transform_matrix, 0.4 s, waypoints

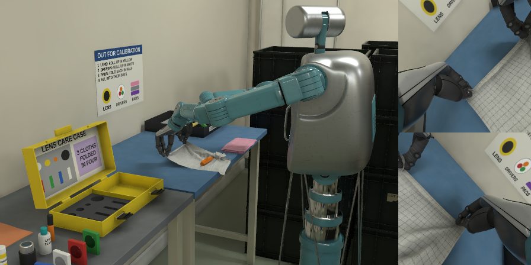R 657 -99 869, -1 0 -100, 99 10 -1, 0, tips 17 54 119, 26 47 123, 4 55 125. L 657 99 869, 0 0 -100, -99 11 0, 0, tips 16 -41 125, 22 -52 126, 6 -48 126. Base. Camera -212 1763 1462, 38 -89 -26, -92 -40 1
right matrix: -0.102 0.995 -0.008 0.657 0.995 0.102 -0.003 -0.099 -0.002 -0.008 -1.000 0.869; gripper: 0.000; thumb: 0.017 0.054 0.119; index: 0.026 0.047 0.123; middle: 0.004 0.055 0.125
left matrix: -0.109 -0.994 -0.002 0.657 -0.994 0.109 -0.002 0.099 0.002 0.002 -1.000 0.869; gripper: 0.000; thumb: 0.016 -0.041 0.125; index: 0.022 -0.052 0.126; middle: 0.006 -0.048 0.126
base: 0.000 0.000 0.000

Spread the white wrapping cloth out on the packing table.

right matrix: -0.101 0.994 -0.043 0.659 0.995 0.101 -0.002 -0.099 0.002 -0.042 -0.999 0.856; thumb: 0.018 0.066 0.112; index: 0.020 0.037 0.118; middle: 0.004 0.047 0.121
left matrix: -0.108 -0.993 -0.038 0.659 -0.994 0.108 0.002 0.099 0.002 0.038 -0.999 0.855; thumb: 0.019 -0.072 0.110; index: 0.019 -0.031 0.116; middle: 0.005 -0.037 0.119
